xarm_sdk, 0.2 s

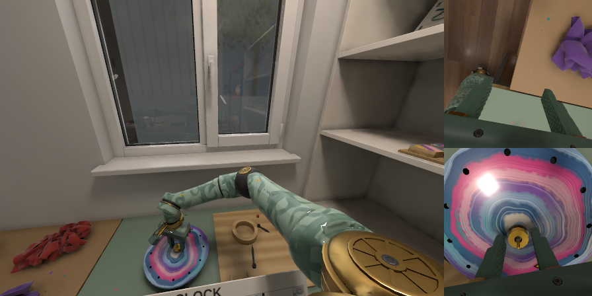R 547 -267 62, 1 0 -100, 90 43 1, 37. L 585 306 243, 0 0 -100, 78 -63 -1, 70. Base. Camera 134 -70 638, 62 -70 -35, -75 -66 0
right.set_servo_cartesian([546.8, -266.6, 61.6, 179.6, 0.5, 115.6])
right.set_gripper_position(282)
left.set_servo_cartesian([585.0, 305.6, 242.7, -179.7, 0.0, 51.0])
left.set_gripper_position(542)
base.move(0.0, 0.0, 0.0)

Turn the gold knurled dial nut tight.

right.set_servo_cartesian([546.0, -266.5, 61.0, 180.1, 0.5, 142.1])
right.set_gripper_position(128)
